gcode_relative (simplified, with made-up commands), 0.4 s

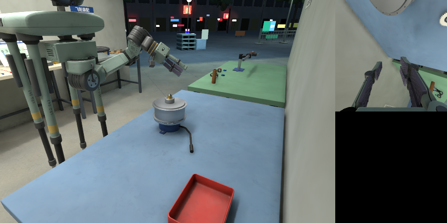R 626 259 1042, 68 44 -58, -73 42 -54, 46. Base. Camera 1073 -504 1234, -51 75 -43, 83 56 0

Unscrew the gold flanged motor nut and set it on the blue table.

M100 (base) 13.3 -70.1 3.4
